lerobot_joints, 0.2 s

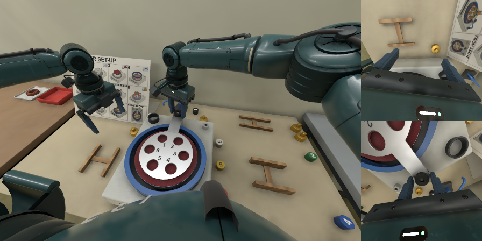R joints 106 -11 -111 59 116 -78 88, 484 109 926, 0 0 -100, 39 92 0, 43. L joints 116 73 -114 116 96 -88 -64, 390 341 934, 1 1 -100, 97 -26 0, 110. Torso joints 336. Base. Head 12 45. Camera 109 17 1267, 69 15 -71, 21 -98 0
{"right_j1.pos": 105.9, "right_j2.pos": -11.3, "right_j3.pos": -111.4, "right_j4.pos": 59.2, "right_j5.pos": 116.1, "right_j6.pos": -78.2, "right_j7.pos": 87.9, "right_grip.pos": 39, "left_j1.pos": 115.6, "left_j2.pos": 73.5, "left_j3.pos": -113.5, "left_j4.pos": 115.9, "left_j5.pos": 96.4, "left_j6.pos": -87.9, "left_j7.pos": -64.2, "left_grip.pos": 100, "t1.pos": 336.4, "forward.pos": 0.0, "left.pos": 0.0, "turn_left.pos": 0.0, "pan.pos": 12.0, "tilt.pos": 45.0}

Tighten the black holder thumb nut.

{"right_j1.pos": 104.6, "right_j2.pos": -10.6, "right_j3.pos": -108.9, "right_j4.pos": 59.6, "right_j5.pos": 113.1, "right_j6.pos": -79.4, "right_j7.pos": 60.8, "right_grip.pos": 39, "left_j1.pos": 115.7, "left_j2.pos": 73.4, "left_j3.pos": -113.5, "left_j4.pos": 115.9, "left_j5.pos": 96.5, "left_j6.pos": -88.0, "left_j7.pos": -64.3, "left_grip.pos": 100, "t1.pos": 335.8, "forward.pos": -0.1, "left.pos": 0.0, "turn_left.pos": 0.0, "pan.pos": 12.0, "tilt.pos": 45.0}
